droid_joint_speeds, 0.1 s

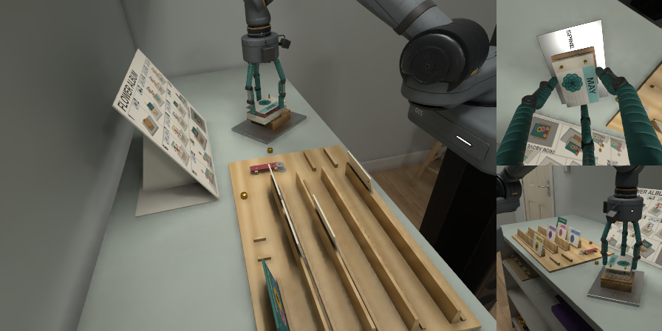R joints -21 79 46 73 -20 72 -145, 445 -329 79, 0 1 -100, -92 39 0, 87. Torso joints 747. Camera 606 514 461, -9 -81 -58, -98 17 -9

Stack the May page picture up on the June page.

[-0.04, 0.04, 0.02, 0.04, 0.02, -0.07, 0.03, 0.41, 0.000]
